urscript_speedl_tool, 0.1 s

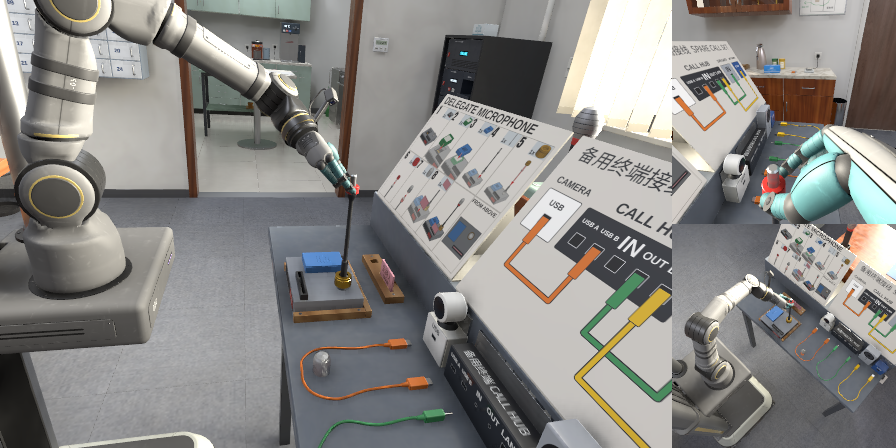R 43 225 644, 71 71 0, 1 -1 -100, 8, tips 13 24 104, 13 53 105, 5 38 52. Base. Camera 1266, 3 42 91, 100 -8 0

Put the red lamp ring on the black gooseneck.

speedl(in_tool([0.000, 0.000, 0.000, 0.00, 0.00, 0.00]), a=5)
rq_move(255)
set_thumb([-0.010, -0.106, 0.030])
set_index([-0.024, 0.106, 0.038])
set_middle([0.000, 0.000, 0.000])
set_base([0.000, 0.000, 0.00])
